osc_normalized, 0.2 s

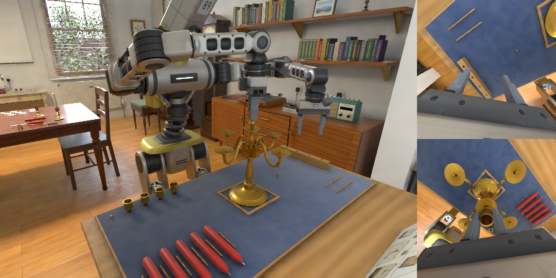R 419 65 1126, 0 0 -100, 85 -52 0, 26. L 425 377 1014, 0 0 -100, -66 -75 0, 69. Base. Camera 941 -453 1316, -78 52 -35, 56 83 -1

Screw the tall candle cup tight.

[0.000, 0.000, 0.000, 0.003, -0.005, -0.665, 1.00, 0.000, 0.000, 0.000, 0.000, 0.000, 0.000, -0.25, 0.000, 0.000, 0.000]
